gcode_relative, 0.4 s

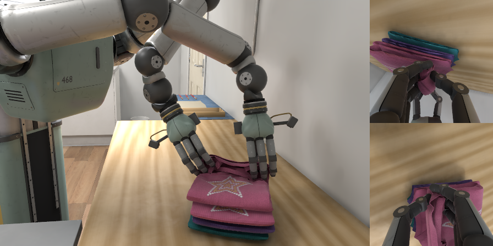R 619 80 94, 24 -19 -95, 20 -95 24, 4, tips 0 -5 142, 23 6 144, 0 17 148, -23 12 146. L 472 50 92, 61 -6 -79, -21 95 -23, 5, tips 0 5 142, 23 -6 144, 0 -18 148, -23 -7 145. Base. Camera 687 -607 398, -37 89 -27, 92 39 3

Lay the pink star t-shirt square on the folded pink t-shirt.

T1 G91 G1 X0.3 Y0.7 Z-0.4 A0.0 B0.0 C0.0 S0.0
T2 G91 G1 X0.2 Y1.2 Z-0.5 A0.0 B0.0 C0.0 S0.0
